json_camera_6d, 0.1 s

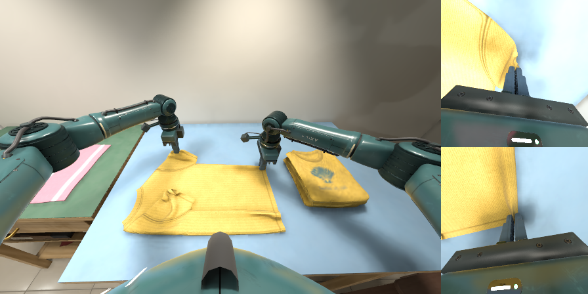R 168 77 621, -1 73 68, -1 -68 73, 5. L -188 12 657, 0 73 69, -2 -69 73, 3. Base. Head 0 41. Camera 624, 0 -75 -66
{"right": {"position": [0.168, 0.077, 0.621], "rotation": [-1.000, 0.002, -0.013, -0.011, -0.683, 0.730], "gripper": 0.005}, "left": {"position": [-0.188, 0.012, 0.657], "rotation": [-1.000, 0.015, -0.017, -0.023, -0.688, 0.725], "gripper": 0.003}, "base": [0.000, 0.000, 0.000], "head": [-0.002, 0.721]}

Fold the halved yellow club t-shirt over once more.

{"right": {"position": [0.168, 0.075, 0.611], "rotation": [-1.000, 0.002, -0.013, -0.011, -0.714, 0.700], "gripper": 0.007}, "left": {"position": [-0.188, 0.006, 0.629], "rotation": [-1.000, 0.016, -0.016, -0.023, -0.713, 0.701], "gripper": 0.000}, "base": [0.000, 0.000, 0.000], "head": [-0.002, 0.721]}
